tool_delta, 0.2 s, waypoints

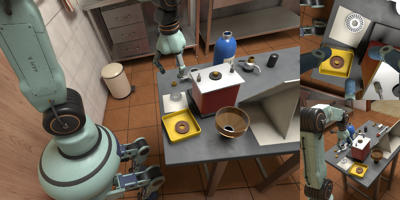R 12 386 485, -1 100 -2, 100 1 -7, 61, tips 0 -39 147, 33 19 146, -33 19 147. Base. Camera 583, -15 73 66, 98 20 0

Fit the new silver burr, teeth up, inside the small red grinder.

R526497526500501513499i500500500m500500500
